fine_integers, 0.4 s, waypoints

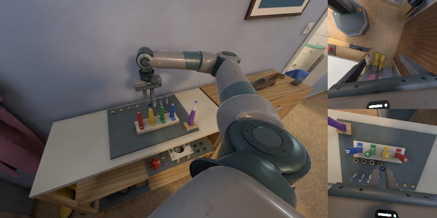R 538 -360 137, 1 0 -100, 41 91 0, 20. L 470 480 256, 0 0 -100, 0 100 0, 128. Base. Head -44 44. Camera 114 -56 603, 51 -50 -70, -70 -72 0
53843,-35973,13736,6524,30649,1,1990,47043,47954,25643,8,-31395,27,12800,0,0,0,-7696,7690

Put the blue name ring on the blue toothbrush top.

47117,-42695,18419,6536,30732,-40,14,47038,47932,25658,10,-31408,12,12800,-4,-5,4,-7694,7689
